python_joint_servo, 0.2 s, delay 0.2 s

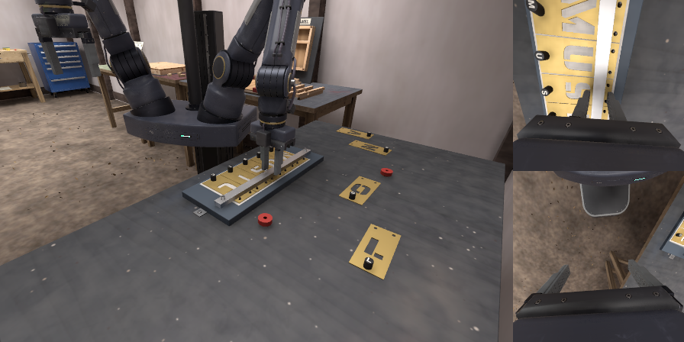R joints -34 14 -5 100 -17 76 34, 382 -98 279, 0 0 -100, 0 100 0, 110. L joints 54 20 22 122 -44 36 -23, 314 395 42, 0 0 -100, 42 91 0, 32. Torso joints 542. Base. Camera 920 524 372, -84 -24 -48, -27 96 0
right.servo_j([-0.586, 0.251, -0.082, 1.741, -0.293, 1.335, 0.600])
right.gripper.move(0.110)
left.servo_j([0.943, 0.352, 0.390, 2.125, -0.776, 0.628, -0.398])
left.gripper.move(0.032)
torso.move(0.542)
base.move(0.000, 0.000, 0.000)

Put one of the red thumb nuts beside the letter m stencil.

left.servo_j([0.982, 0.167, 0.478, 2.090, -0.549, 0.797, -0.585])
